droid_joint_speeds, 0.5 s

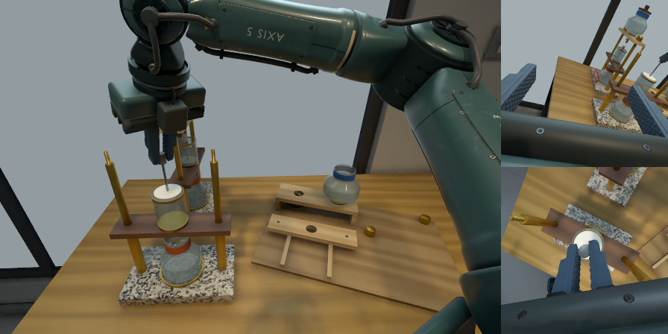R joints 122 30 -93 96 -79 87 54, 491 -83 294, 36 9 -93, 23 -97 0, 12. L joints -1 34 37 142 -99 65 -1, 399 275 269, 84 -54 -7, -52 -84 16, 110. Torso joints 257. Base. Head -28 29. Camera 110 -43 463, 78 -41 -48, -47 -88 0

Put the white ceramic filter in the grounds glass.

[-0.15, 0.06, -0.08, 0.18, -0.16, -0.16, 0.12, 1.00, 0.00, 0.00, 0.00, 0.00, 0.00, 0.00, 0.00, 0.00, 0.000, 0.000, 0.000, 0.000, 0.00, 0.00]
